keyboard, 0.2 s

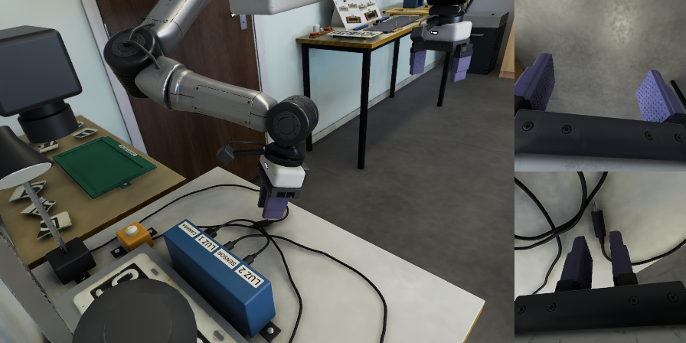R -21 391 496, -31 95 -7, -24 0 97, 23. L 381 262 768, -2 100 -6, -47 5 88, 94. Camera 434, -6 53 85, 99 12 0

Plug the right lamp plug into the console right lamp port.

R> a7 f16 s2 e1 l1
